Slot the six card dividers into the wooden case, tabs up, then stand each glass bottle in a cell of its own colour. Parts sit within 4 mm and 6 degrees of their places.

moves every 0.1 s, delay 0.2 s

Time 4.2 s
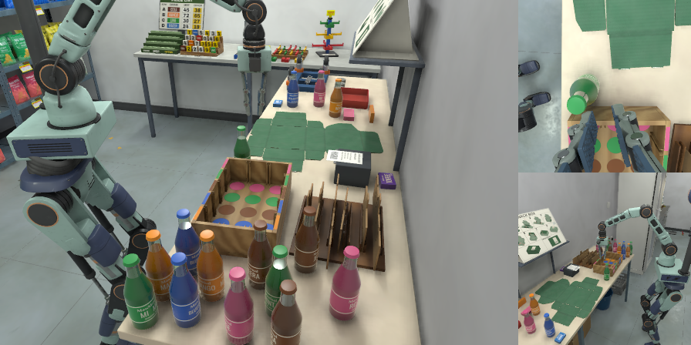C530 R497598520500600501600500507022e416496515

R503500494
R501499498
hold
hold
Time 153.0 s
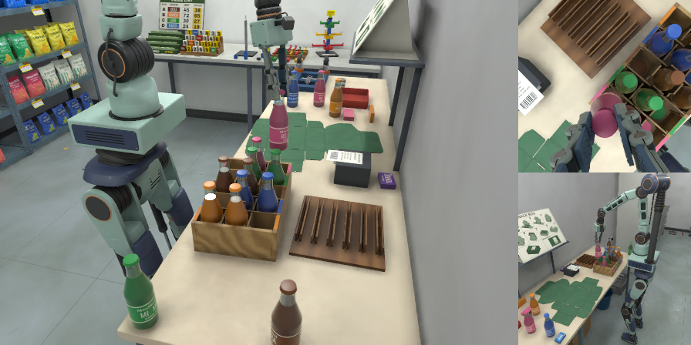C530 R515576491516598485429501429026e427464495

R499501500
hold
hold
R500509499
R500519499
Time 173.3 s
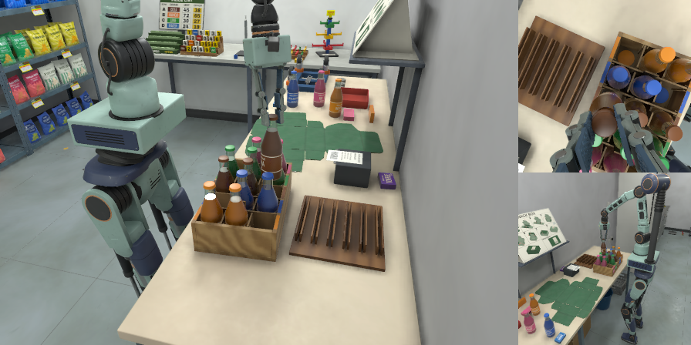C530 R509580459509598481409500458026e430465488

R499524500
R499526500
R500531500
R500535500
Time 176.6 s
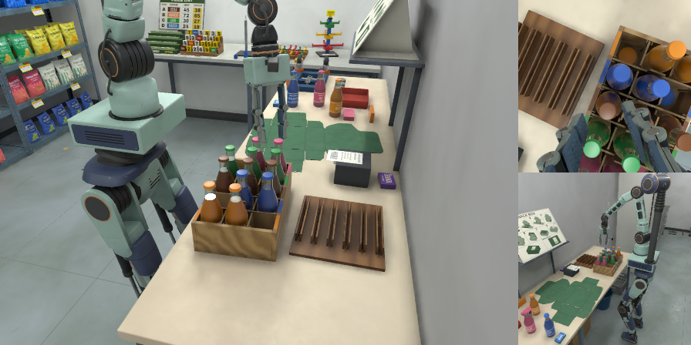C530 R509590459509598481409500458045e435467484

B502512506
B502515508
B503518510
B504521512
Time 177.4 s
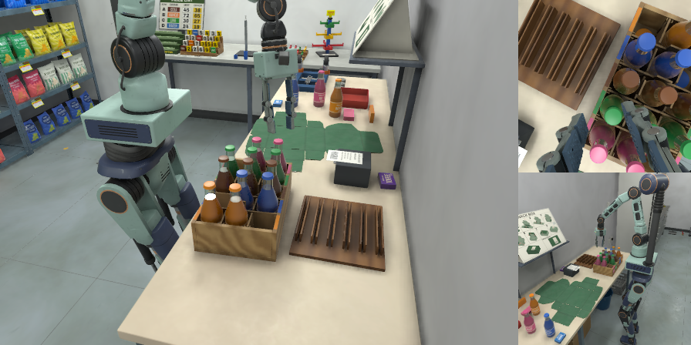C530 R516590475510598481412500453045e441467497

B505533518
B505535519
B506537520
B506537520
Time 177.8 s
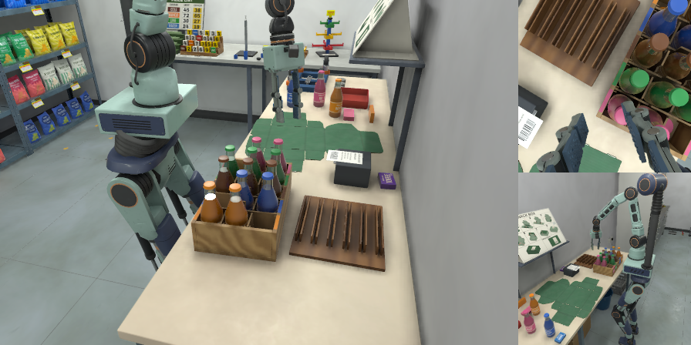C530 R522590494511598482414500449045e446467511

B506538521
B506538521
B506538521
B506539521
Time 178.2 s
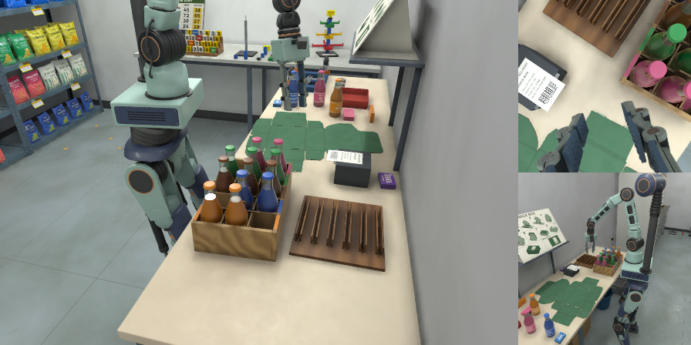C530 R529590516512598482417500444045e452467529

B506538521
B506537520
B506536519
B505535519
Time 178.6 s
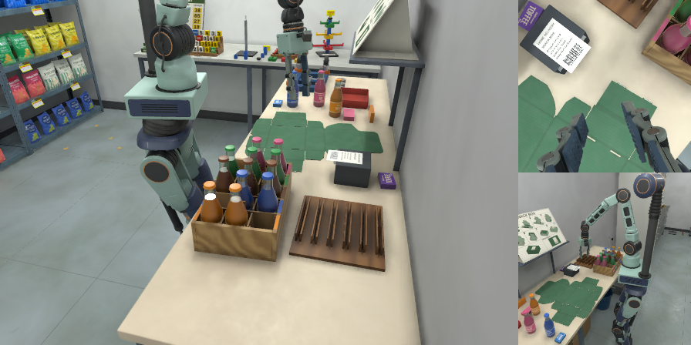C530 R534590540514598483421500438045e456467548

B505533518
B505531517
B505529516
B504527515
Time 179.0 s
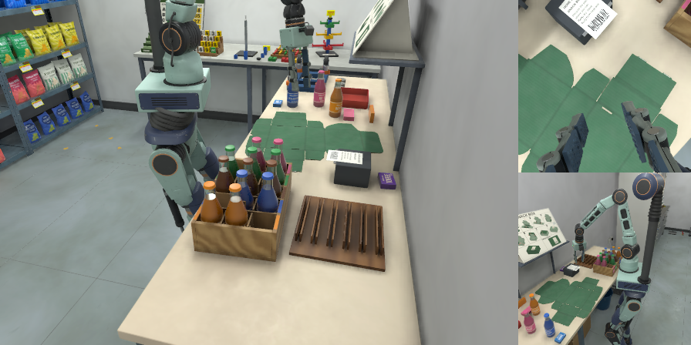C530 R537590562514598484425500434045e459467565

B504524513
B503521511
B503518510
B503515508
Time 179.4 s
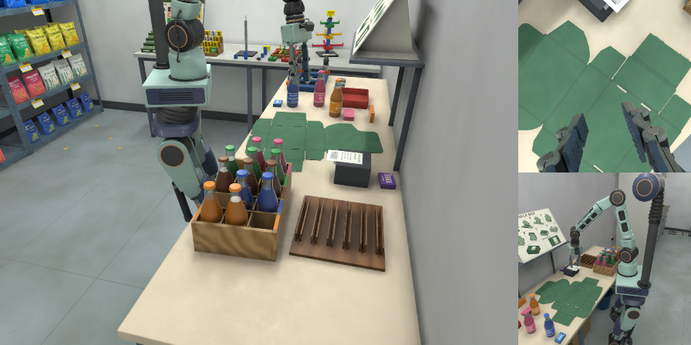C530 R539590579515598484428500431045e461467579

B502512507
B501509505
B501505503
hold
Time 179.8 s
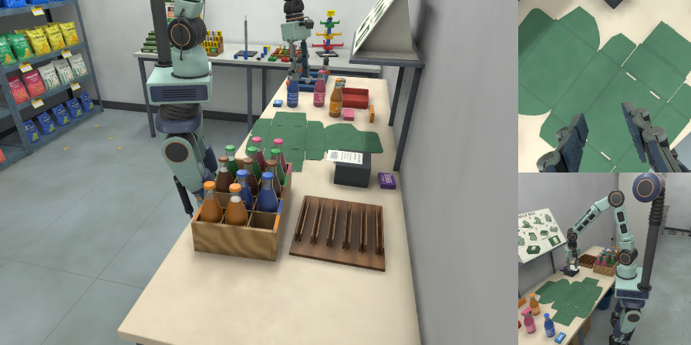C530 R540590589516598485430500429045e462467586

hold
hold
hold
hold
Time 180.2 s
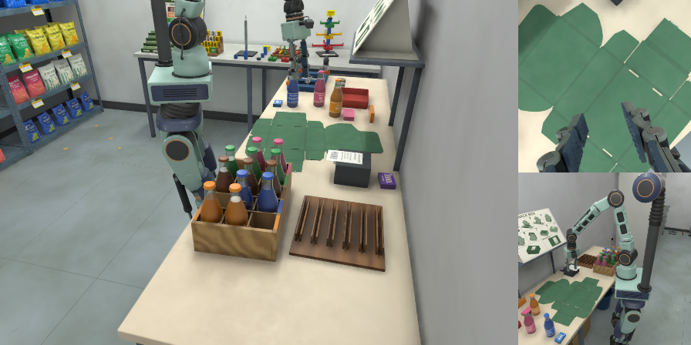C530 R540590591516598485430500428045e462467588

R507502509
R516504519
R524506530499498499500
R529506536498497498500
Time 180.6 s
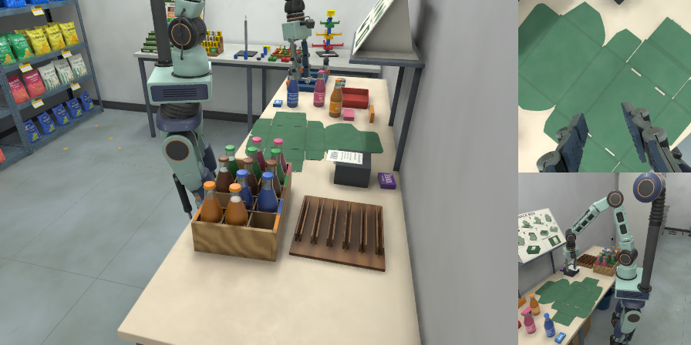C530 R541590592516598485430500428045e463467588

R531507539498497498500
R532507539499496498500
R532507539499496497500
R531507539499497497500
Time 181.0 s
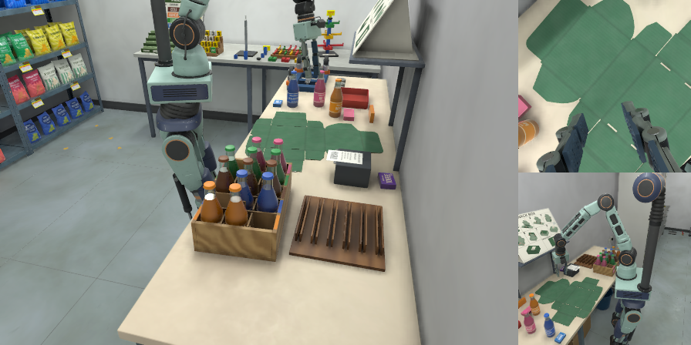C530 R555594609518597483433500426045e477472591

R531507540499496497500
R532507539498496497500
R532507539498497497500
R532507539499497497500e526526519
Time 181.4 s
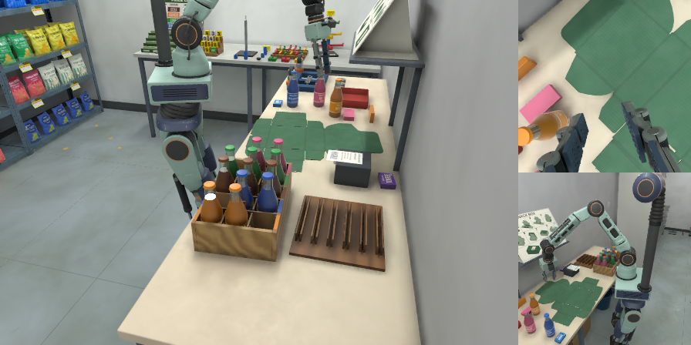C530 R569597626522596482438500422045e490480598

R531507539499496497500
R530507537499496497500
R526506533500497498500
R521506526500497498500
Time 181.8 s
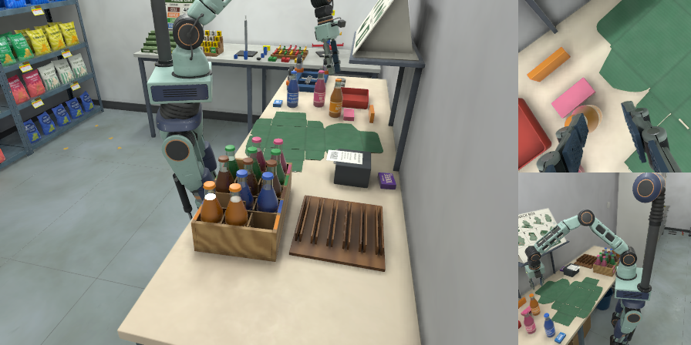C530 R583600643526595481441499419045e502492608

R513507515
R506507507
R502505502
hold
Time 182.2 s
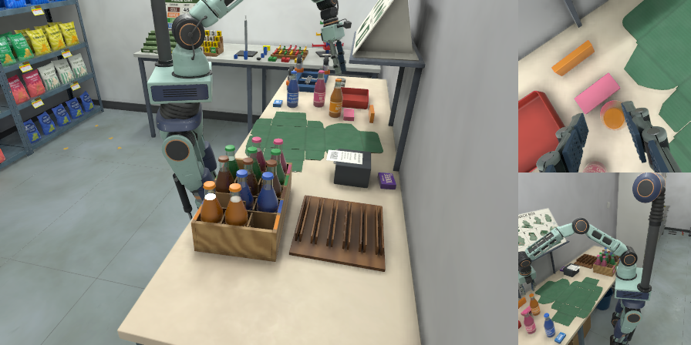C530 R591603653528594481444500417045e508502616

hold
hold
R498499497
R496499494
R496499494
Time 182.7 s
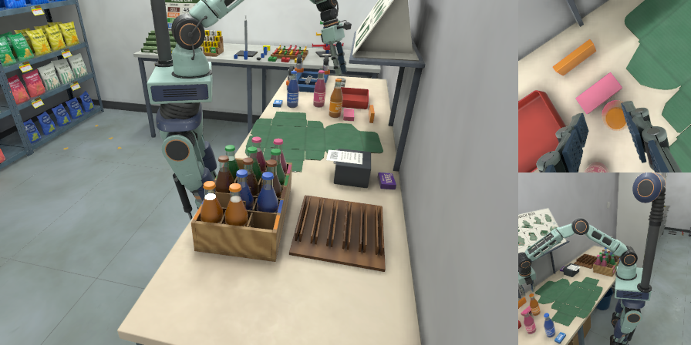C530 R591604653528594481444500417045e508503616

R497500496
hold
hold
hold
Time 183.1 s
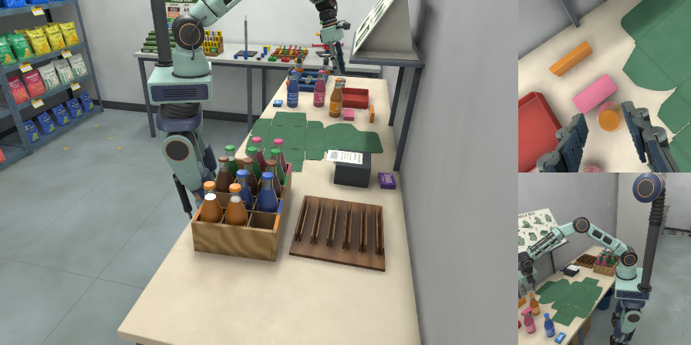C530 R589603651528594481444501417045e507501615

R499509500
R499517500500500499500
R500522500
R500521500
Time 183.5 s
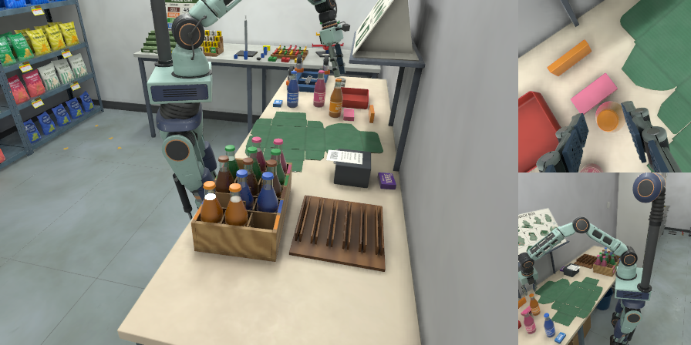C530 R589606651529594481444501417045e507501615

R500516499
R500510500500500500469
R500505500
R500502500
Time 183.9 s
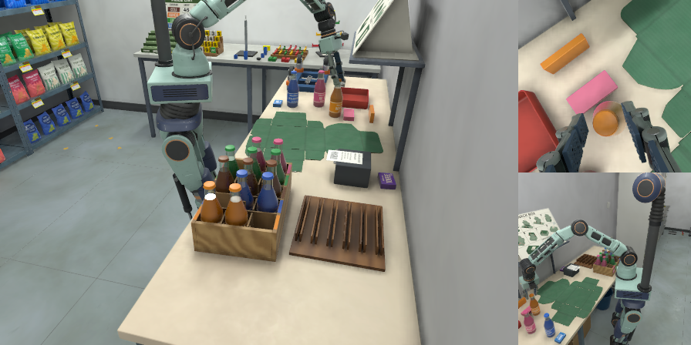C530 R589613651529594481444501417045e509504617

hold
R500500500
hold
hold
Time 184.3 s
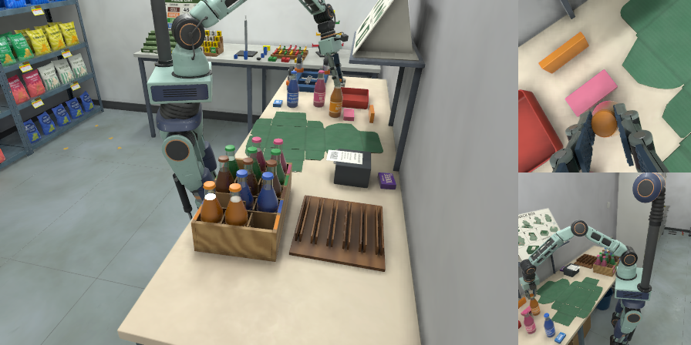C530 R589615651529594481444501417026e509505617

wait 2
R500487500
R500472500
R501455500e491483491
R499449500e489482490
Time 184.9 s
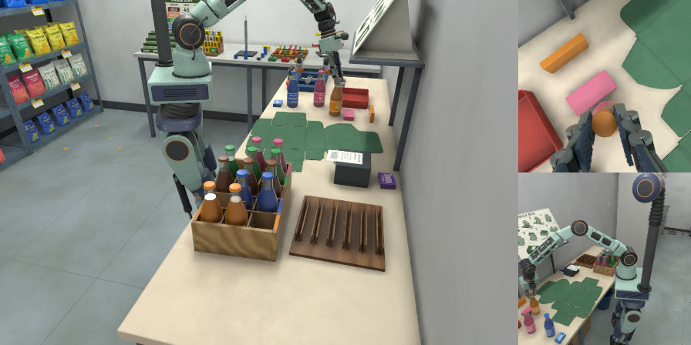C530 R589613651529594481444500417026e509504617

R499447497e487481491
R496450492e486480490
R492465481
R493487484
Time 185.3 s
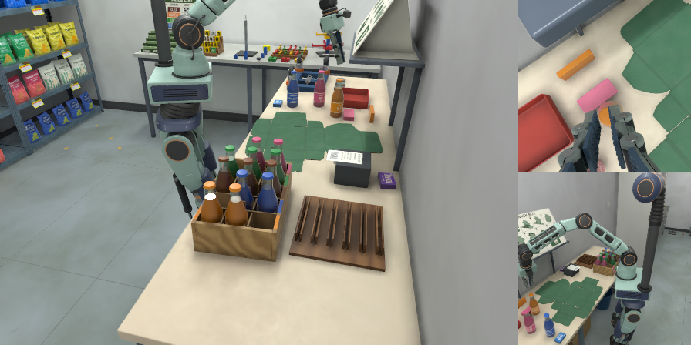C530 R589589650529594481444501417014e504496613

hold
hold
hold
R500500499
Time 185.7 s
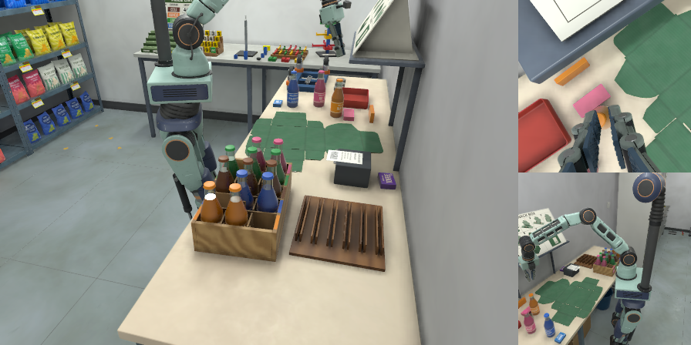C530 R587583645529594481444501417014e499490609

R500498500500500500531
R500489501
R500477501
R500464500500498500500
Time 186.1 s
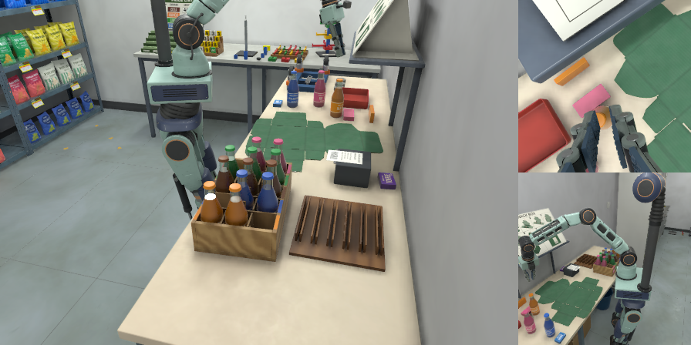C530 R587583645529594481444501417016e499490609

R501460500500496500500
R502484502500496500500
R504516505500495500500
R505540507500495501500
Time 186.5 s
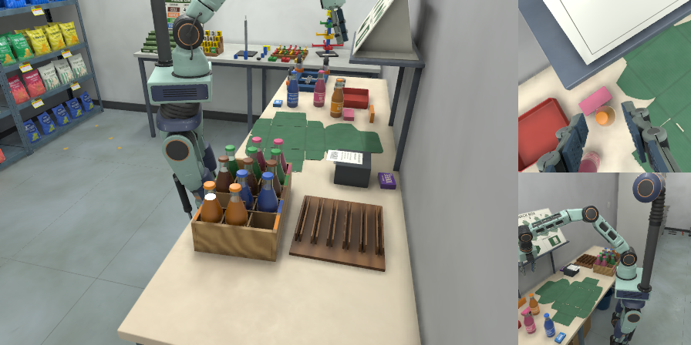C530 R587568646530594483447501415045e496487608

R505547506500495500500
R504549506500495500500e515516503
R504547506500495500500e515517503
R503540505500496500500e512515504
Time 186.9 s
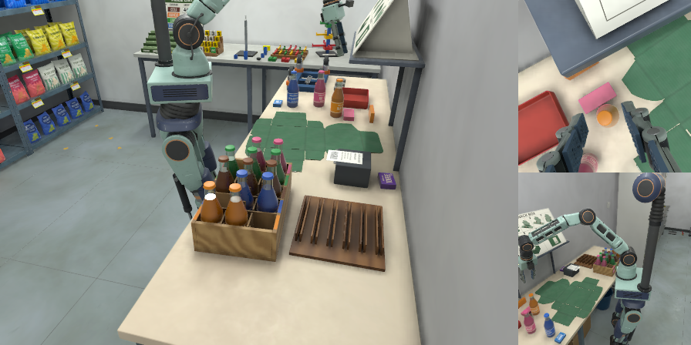C530 R589585648531594485454501411045e500491609

R502532504500497500500e509512504
R501521502500498500500e506508502
R501513501
R500506500
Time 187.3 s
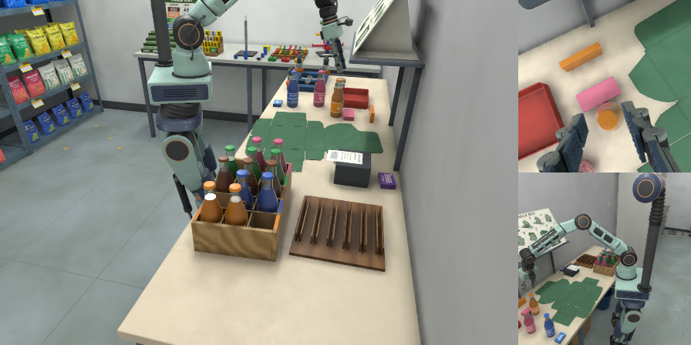C530 R590601650531594486458500409045e506498611

hold
hold
hold
R500509500
R501518500
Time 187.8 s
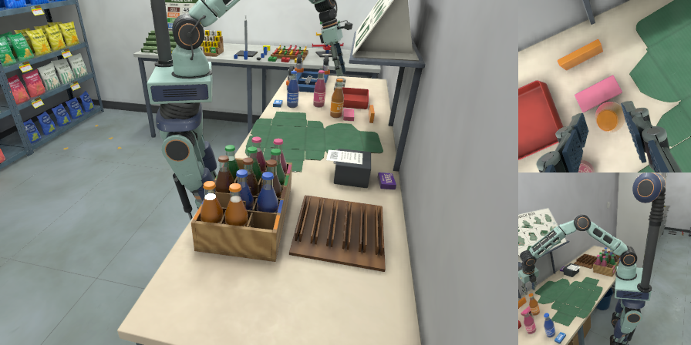C530 R590603650531594486459500409045e507499611

R501522500
R501520500500499499500
R499516500
R499511501500500500469
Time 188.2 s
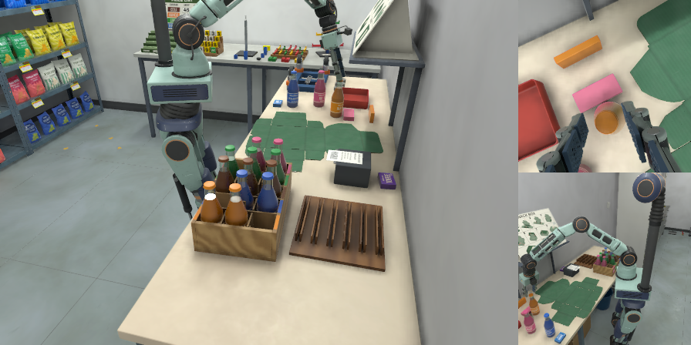C530 R591610650531594486459500409045e508502612

R500506500
hold
hold
R500500500
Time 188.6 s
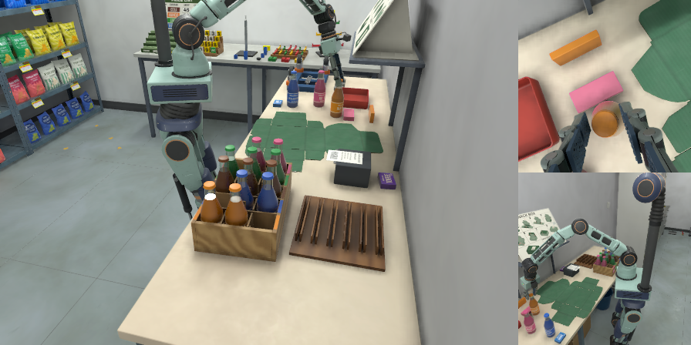C530 R591615650531594486459500409034e510504614

hold
hold
R500487500
R500472500
R500455500
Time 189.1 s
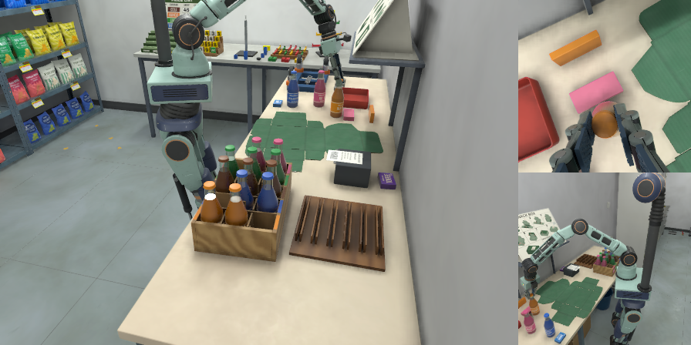C530 R591615650532594486459500409026e510504614

R499447500e487479489
R498445495
R495450486
R489463472
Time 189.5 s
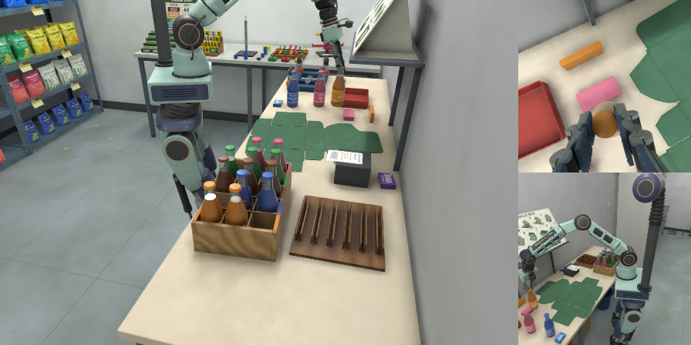C530 R590598650531594486459500409026e505497611

R483477458
R480487450
R479491449
R479492450
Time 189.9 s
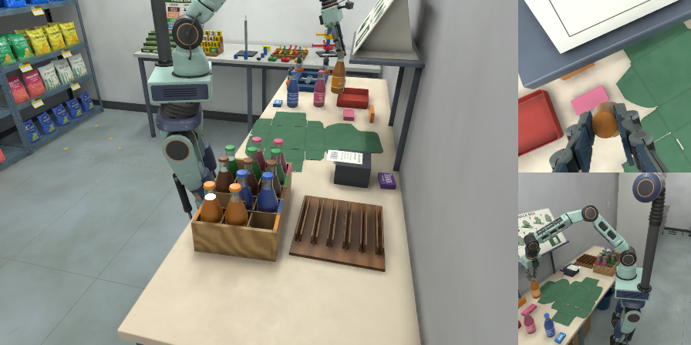C530 R586582639532594487459501409026e496485602

R480492450e473483477
R480492451
R480492450
R479491450
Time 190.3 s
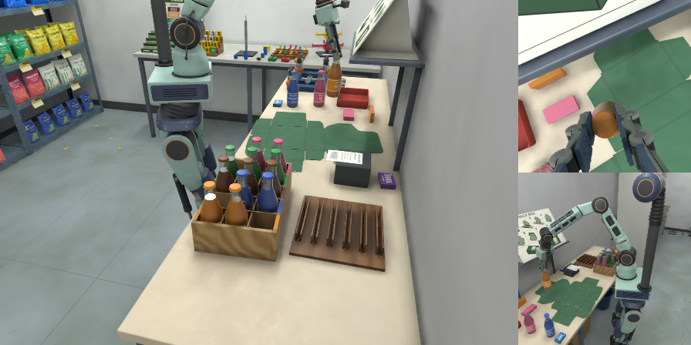C530 R577579617532594487459501409026e483475591

R479492450
R480492450
R480492451
R479492450
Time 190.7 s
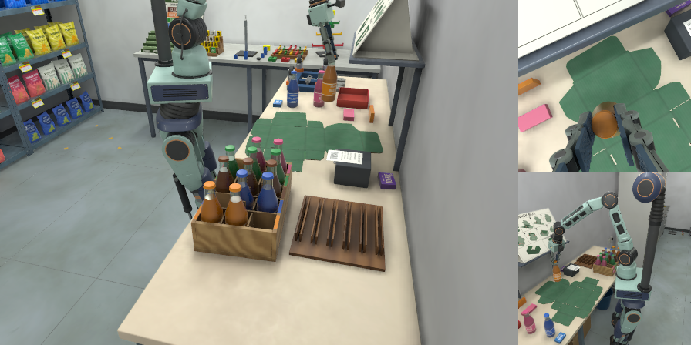C530 R568576594532594487459501409026e470469585

R479491450
R480491450
R480492451
R480492450500500500500
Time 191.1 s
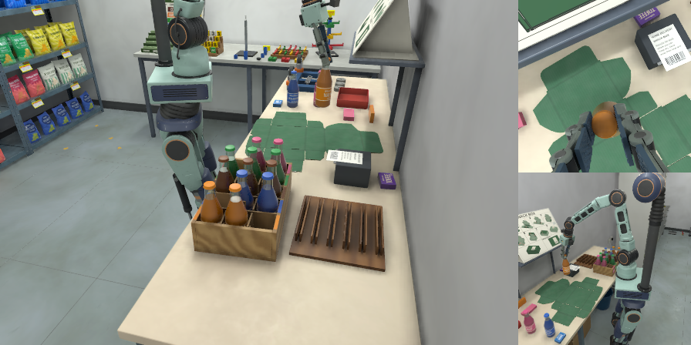C530 R560573575532594486459501409026e458466584

R479492450
R479492450
R480492451
R480492450
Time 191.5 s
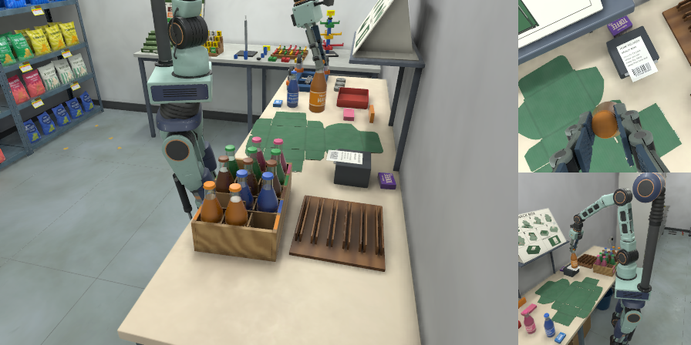C530 R550570550532594487459501409026e452465583

R480492449
R480492449
R479492450
R479492450
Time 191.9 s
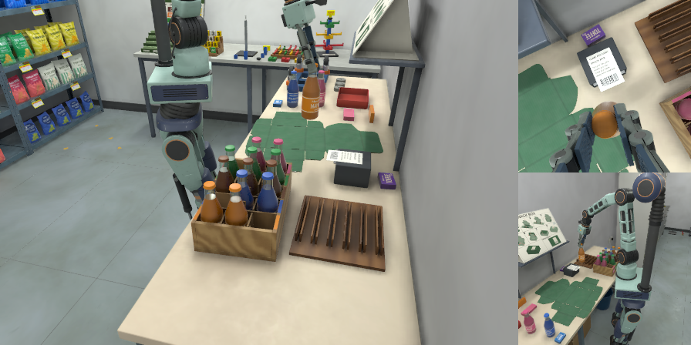C530 R541566528532594487459501409026e450465580

R480492450e500504480
R480492450
R479492450
R480492451
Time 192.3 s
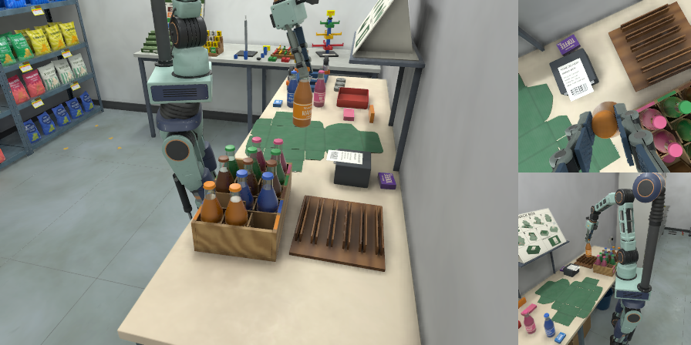C530 R532563506532594487460501409026e451466573

R480492451
R480492450
R480492450
R480492450
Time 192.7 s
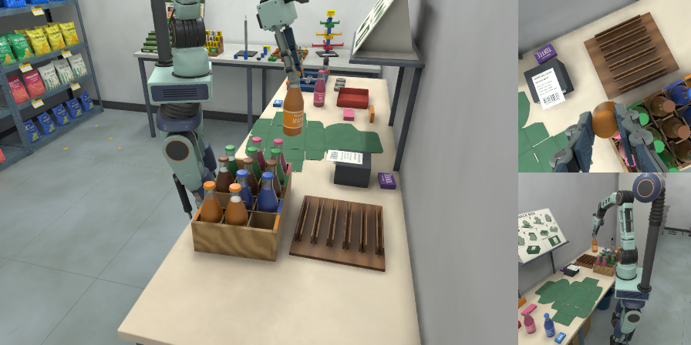C530 R522560484532594487460501409026e452469562

R480492451
R480491450
R479492449
R480492449
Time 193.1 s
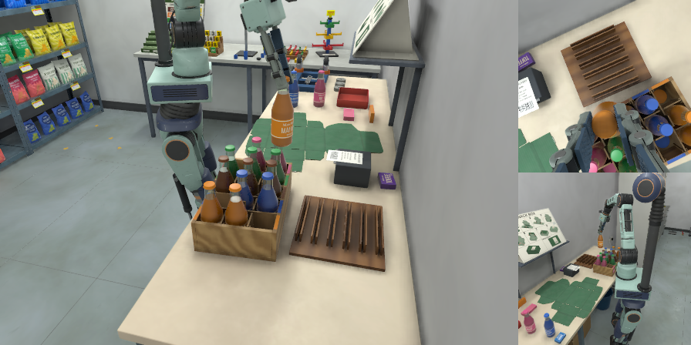C530 R514557462532594487460501409026e453476548

R481492450
R481495451
R481501453
R486513465
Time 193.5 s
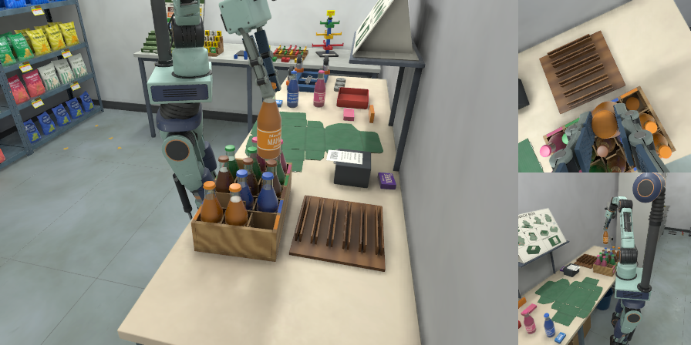C530 R504554440532594487460501408026e453487532

R493523479
R498520492
R499513499
R500505501
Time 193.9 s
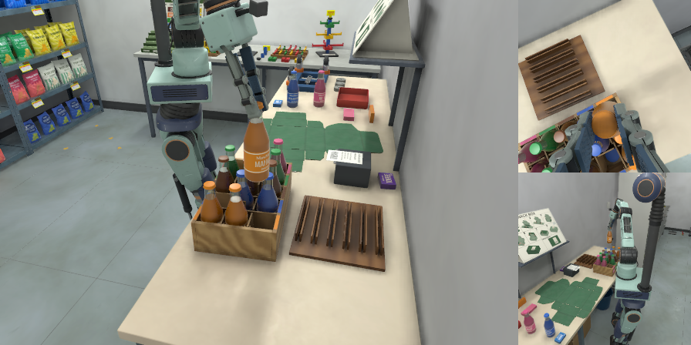C530 R498561424532594486459501409026e453502519

hold
hold
hold
R499510500
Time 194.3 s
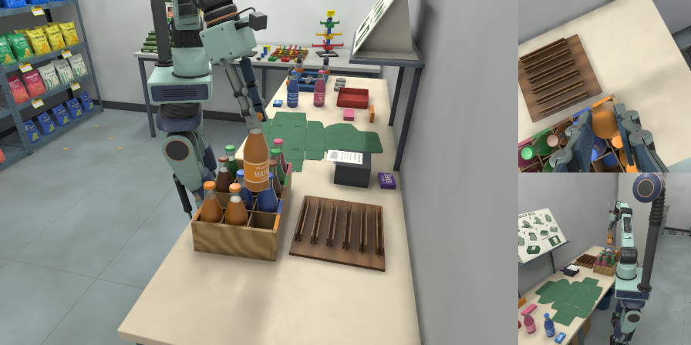C530 R498564424532594486459500409026e453502519

R499522500
R499531501
R499534501e495503497
R499533501
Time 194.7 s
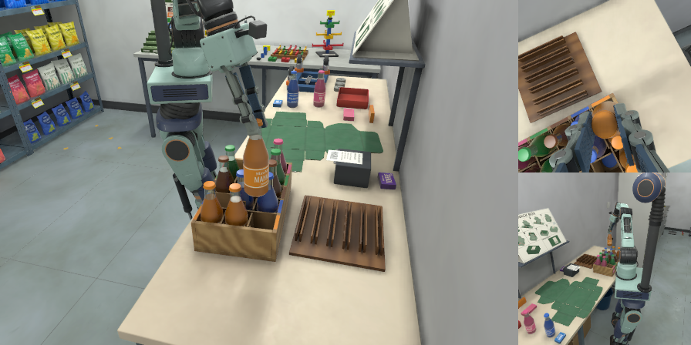C530 R498570424532594486459500409026e453502519

R499529501
R500524501
R499522501
R499523501
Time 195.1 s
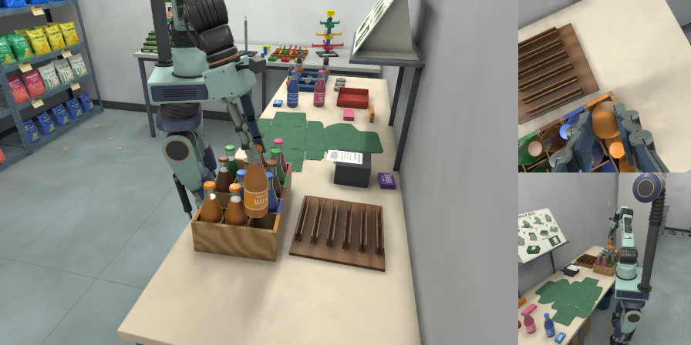C530 R498583424532594486459500409026e451503517

R499526500
R498535501500500501500
R499550500
R500556499
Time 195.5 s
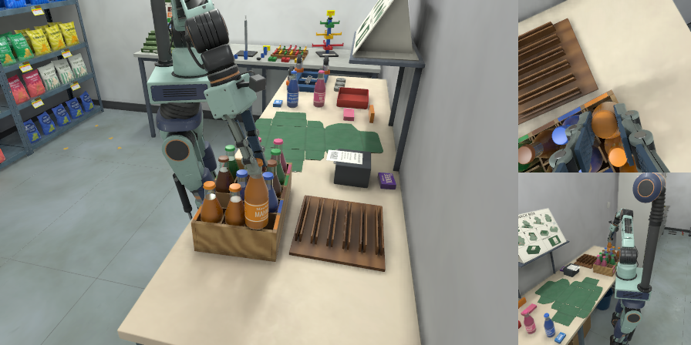C530 R498592424533593485459499409026e451505516

R498557500
R503506493501500500500
R503505493502500501500
hold
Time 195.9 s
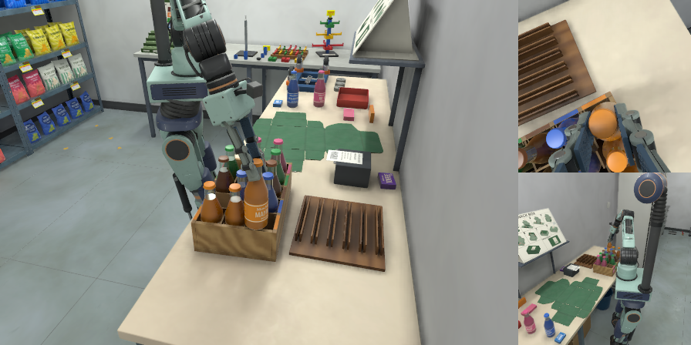C530 R498596424535592481459497409028e451507515

hold
hold
R500497501
R501490503
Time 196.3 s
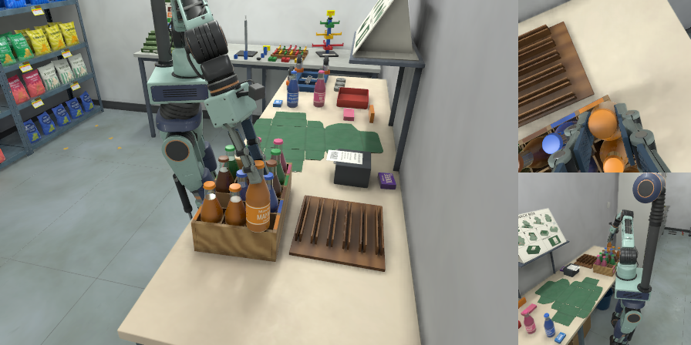C530 R498596422534592482459497409028e451506515

R504486507501500500500
R506487512501500500500
R506493512
R504497509
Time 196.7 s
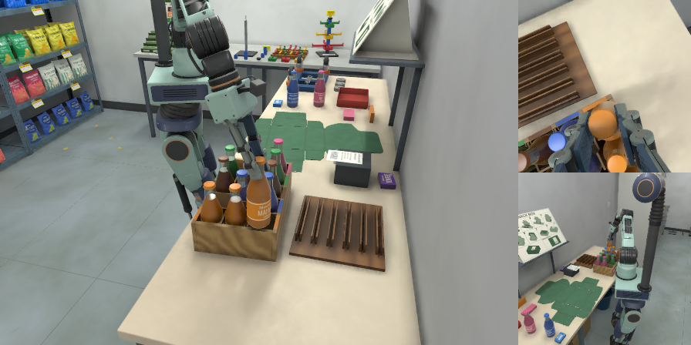C530 R499593423534593484459499409028e451505516

hold
R500499502501500500500
hold
hold
